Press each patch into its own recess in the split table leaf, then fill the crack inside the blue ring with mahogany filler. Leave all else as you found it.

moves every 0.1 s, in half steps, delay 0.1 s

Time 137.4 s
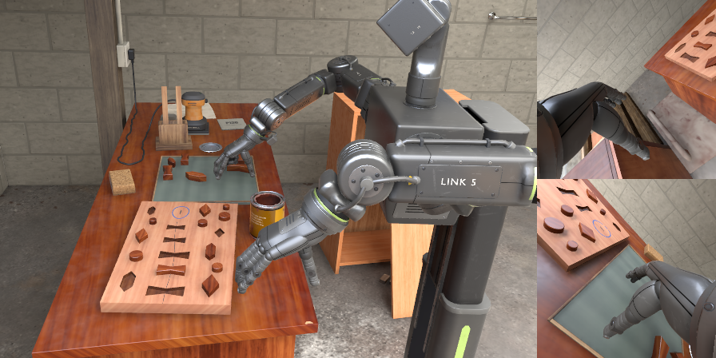C526 R483664591500600500401500484080t513490603i520589604m505590605r491534555l482533550e561601640 L509612399500600500600500502080t513510603i518411604m503410605r489410602l476412586e607567396

R510504634500534500500
R508504628500532500500
R507502618502530499500e546516499
R505502595502526499500e532514500
R505500570503520501500
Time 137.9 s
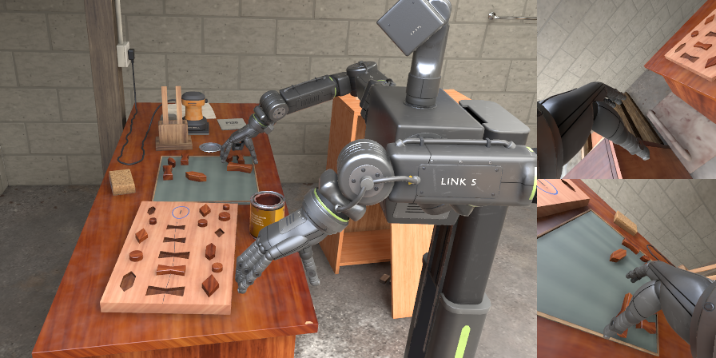C526 R484665620500600499401500510080t513490603i520589604m505590605r491534555l482533550e577606641 L509612399500600500600500502080t513510603i518411604m503410605r489410602l476412586e607567396

R503500541
hold
hold
hold
hold
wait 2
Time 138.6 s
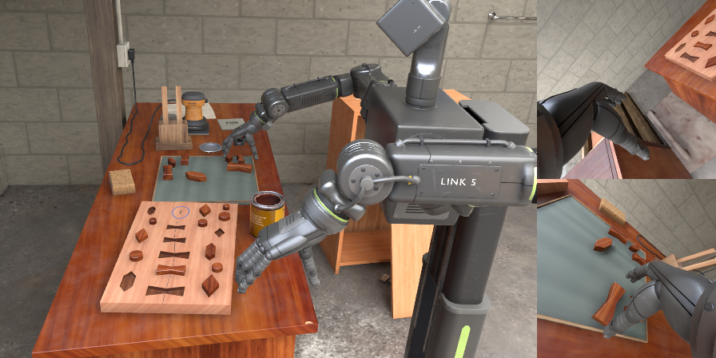C526 R485665626500600500401500515080t513490603i520589604m505590605r491534555l482533550e579606641 L509612399500600500600500502080t513510603i518411604m503410605r489410602l476412586e607567396

R501500497
hold
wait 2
R499516498499500498500
R499532498499502498500
R499540498
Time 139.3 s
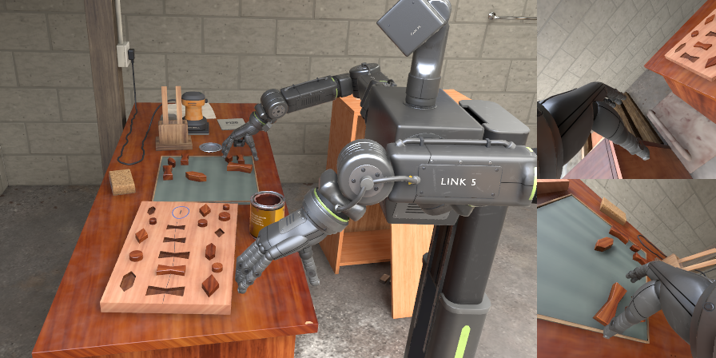C526 R484667625500600500401500515080t513490603i520589604m505590605r491534555l482533550e578606641 L509612399500600500600500502080t513510603i518411604m503410605r489410602l476412586e607567396

R500534500
R502522499
R502512499
R502506499
hold
